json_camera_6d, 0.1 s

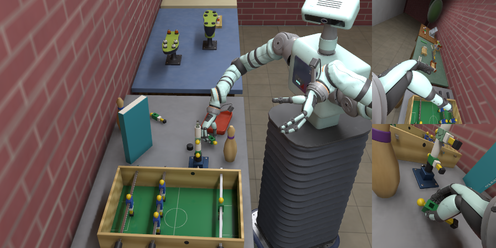R 116 69 1802, 23 91 35, -81 38 -45, 18, tips 12 24 104, 20 55 105, 5 55 105. L 261 -28 1102, -95 23 19, -7 -80 59, 81, tips 13 10 103, 18 -89 104, 3 -89 105. Base. Camera 1185, -3 -80 -60
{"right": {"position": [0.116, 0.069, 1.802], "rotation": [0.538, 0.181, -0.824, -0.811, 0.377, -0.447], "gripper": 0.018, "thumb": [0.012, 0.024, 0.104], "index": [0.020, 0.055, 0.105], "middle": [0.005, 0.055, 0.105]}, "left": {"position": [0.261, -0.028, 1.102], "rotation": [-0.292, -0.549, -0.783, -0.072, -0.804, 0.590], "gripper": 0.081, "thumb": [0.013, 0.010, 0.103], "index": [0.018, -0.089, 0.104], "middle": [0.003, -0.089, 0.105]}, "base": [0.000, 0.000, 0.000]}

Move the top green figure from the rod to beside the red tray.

{"right": {"position": [0.116, 0.069, 1.801], "rotation": [0.536, 0.182, -0.824, -0.812, 0.376, -0.446], "gripper": 0.003, "thumb": [0.013, 0.036, 0.101], "index": [0.019, 0.049, 0.103], "middle": [0.005, 0.048, 0.103]}, "left": {"position": [0.261, -0.028, 1.102], "rotation": [-0.292, -0.549, -0.783, -0.072, -0.804, 0.591], "gripper": 0.081, "thumb": [0.013, 0.010, 0.103], "index": [0.018, -0.089, 0.104], "middle": [0.003, -0.089, 0.105]}, "base": [0.000, 0.000, 0.000]}
